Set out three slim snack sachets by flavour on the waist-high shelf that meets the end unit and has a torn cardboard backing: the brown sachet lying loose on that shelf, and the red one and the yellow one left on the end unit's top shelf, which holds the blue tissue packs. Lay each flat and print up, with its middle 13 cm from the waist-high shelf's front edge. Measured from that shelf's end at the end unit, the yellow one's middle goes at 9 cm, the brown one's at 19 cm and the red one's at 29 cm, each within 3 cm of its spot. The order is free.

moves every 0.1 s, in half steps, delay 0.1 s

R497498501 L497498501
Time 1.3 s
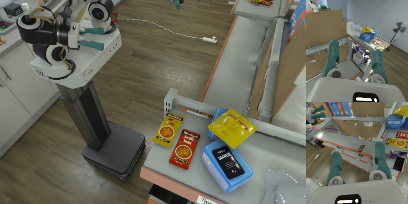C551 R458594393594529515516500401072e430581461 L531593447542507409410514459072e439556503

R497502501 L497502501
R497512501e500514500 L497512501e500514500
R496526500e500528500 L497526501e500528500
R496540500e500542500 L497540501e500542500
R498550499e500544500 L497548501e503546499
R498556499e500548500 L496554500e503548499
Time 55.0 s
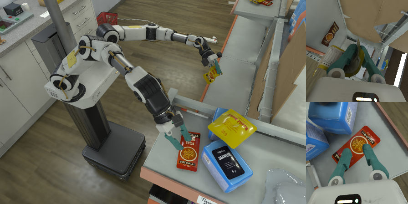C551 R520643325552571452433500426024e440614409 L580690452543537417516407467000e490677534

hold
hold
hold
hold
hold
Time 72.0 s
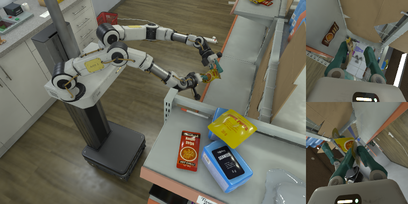C551 R564698452576534555452587513001e457639433 L580690452542537417517407467032e489677534

L477494500
L474492500
L481494500
L489496498
hold
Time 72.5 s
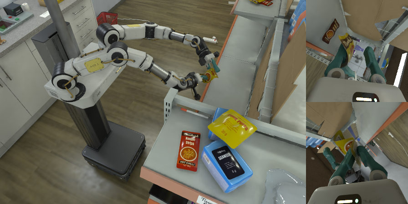C551 R564698452576534555452587513001e457639433 L576689452543537418516407467032e488676537

hold
hold
hold
hold
L496496500500500500468
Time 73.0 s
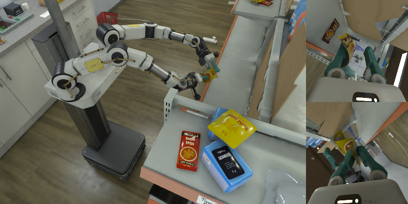C551 R564698452576534555452587513001e457639433 L576689452542537417517407467032e488676537

hold
hold
L497498498
hold
hold
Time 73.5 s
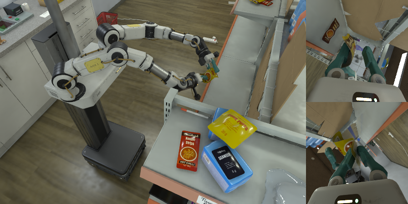C551 R564698452576534555452587513001e457639433 L576689452542537417517407467013e488676537

hold
hold
hold
hold
hold
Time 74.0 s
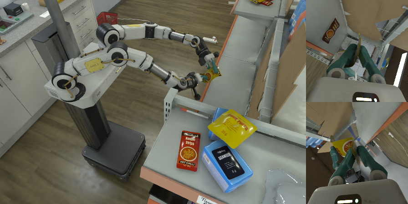C551 R564697452576534554452587513001e457639433 L576689452542537417517407467001e488676537

hold
hold
hold
R494496499501500498500
R491492495506502494500
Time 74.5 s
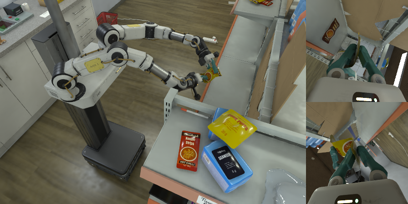C551 R564698452576534554452587513001e457639433 L576689452542537417517407467001e488676537

R487488490509504489500
R487486487508506486500
R487484487508508484500
R488482488508508484500
R488484488508508484500
